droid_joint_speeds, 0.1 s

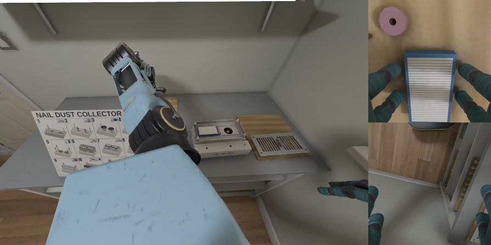R joints 108 22 -87 99 108 -97 -12, 411 -21 275, 0 0 -100, 0 100 0, 112, tips 19 -66 131, 19 66 131, -19 66 131, -19 -66 131. L joints 47 110 -107 58 141 -54 -7, 83 758 27, 0 0 -100, -43 -90 0, 63, tips 18 40 131, 19 -40 131, -19 -39 131, -19 39 131. Torso joints 700. Base. Head 72 49. Camera 76 77 578, 20 63 -75, 95 -30 0

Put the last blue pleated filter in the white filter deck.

[0.00, 0.00, 0.00, 0.00, 0.00, 0.00, 0.00, 0.00, 0.000, 0.000, 0.000, 0.000, 0.000, 0.000, 0.000, 0.000, 0.000, 0.000, 0.000, 0.000, 0.00, 0.00, 0.00, 0.00, 0.00, 0.00, 0.00, 0.52, 0.000, 0.000, 0.000, 0.000, 0.000, 0.000, 0.000, 0.000, 0.000, 0.000, 0.000, 0.000, 0.000, 0.000, 0.000, 0.00, 0.00, 0.00]
